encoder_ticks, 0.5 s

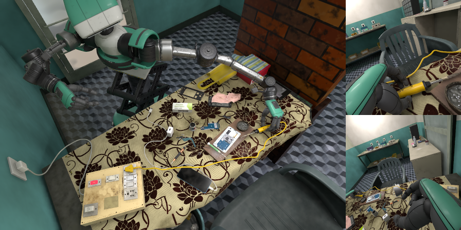R joints 109 9 -66 76 114 -57 39, 480 217 342, -58 57 -57, 70 71 0, 25, tips 15 19 124, 15 74 125, 7 44 74, -10 40 66, -21 39 59. L joints 117 118 -122 32 -15 52 123, 115 874 19, 43 -4 -90, -57 -79 -23, 23, tips 16 -27 123, 24 -64 125, 7 -67 126, -10 -43 56, -22 -42 50. Torso joints 133. Camera 799 755 937, -50 -30 -81, -44 90 -7
3284,2148,1294,2910,3346,1397,2487,25,15,19,124,15,74,125,7,44,74,-10,40,66,-21,39,59,3375,3394,655,2409,1873,2641,3451,23,16,-27,123,24,-64,125,7,-67,126,-10,-43,56,-22,-42,50,133

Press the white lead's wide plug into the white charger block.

3284,2149,1294,2911,3346,1397,2487,25,15,19,124,15,74,125,7,44,73,-10,40,66,-21,39,59,3210,3457,787,2548,1876,2606,3507,25,15,-26,124,24,-66,126,6,-67,126,-10,-40,61,-21,-40,55,133
